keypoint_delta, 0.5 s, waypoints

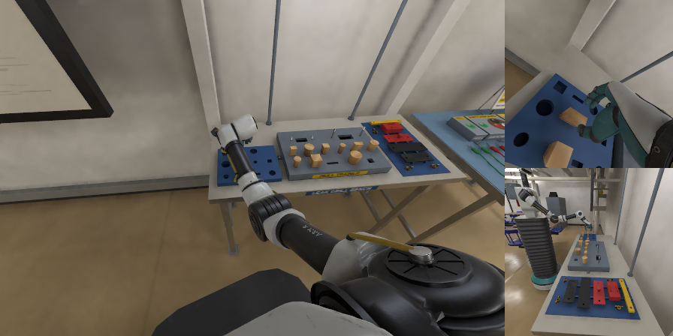R -48 583 622, 1 100 1, -11 0 99, 43, tips 15 18 124, 24 76 125, 6 76 126, -10 40 66, -21 39 60. Base. Head -23 49. Camera 672, 0 75 66, 100 0 0

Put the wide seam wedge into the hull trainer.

R506500500499500495498499504t500500500i500500500m500500500r500500500l500500500 B504511495 E501500
